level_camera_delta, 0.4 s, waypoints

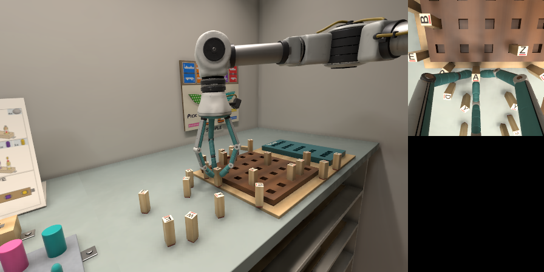R 21 206 472, 0 100 0, 15 0 -99, 17, tips 0 -16 200, 13 8 200, -12 7 199. Base. Camera 258, -1 23 97, 100 5 0

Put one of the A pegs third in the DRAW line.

R502489501500500500496t500502500i497497499m502499500 B500500500
